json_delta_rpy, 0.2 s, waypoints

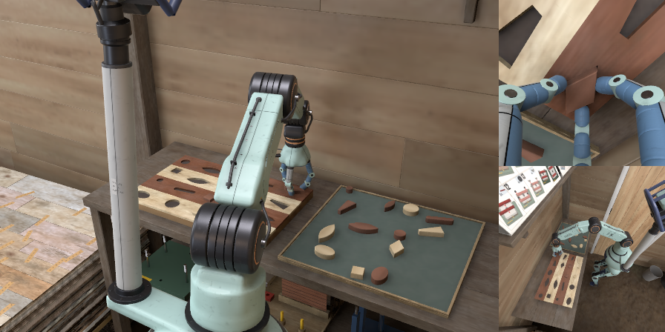R 602 185 43, 0 0 -100, 99 15 0, 35, tips 0 -27 147, 21 12 146, -21 12 147. Base. Camera -691 -475 904, 74 47 -48, 52 -85 -3

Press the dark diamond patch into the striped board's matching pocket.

{"arm": {"position": {"x": 0.1, "y": 0.0, "z": -0.9}, "grip": 0.23, "thumb": {"thumb_x": 0.0, "thumb_y": 1.0, "thumb_z": 0.0}, "index": {"index_x": 0.0, "index_y": -1.0, "index_z": 0.0}, "middle": {"middle_x": 0.1, "middle_y": -1.1, "middle_z": -0.1}}}
